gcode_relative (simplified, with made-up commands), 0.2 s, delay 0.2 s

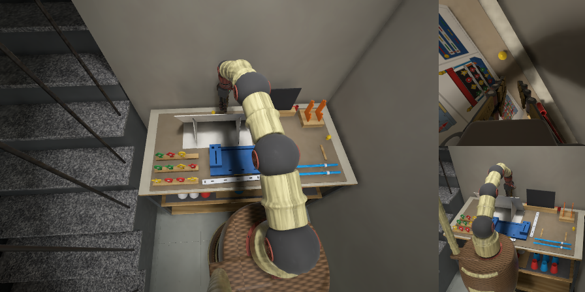R 821 40 102, -1 -1 -100, 82 -57 0, 28. Base. Camera 49 183 1034, 47 -7 -88, -14 -99 0

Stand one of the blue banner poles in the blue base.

G91 G1 X0.1 Y0.7 Z-0.8
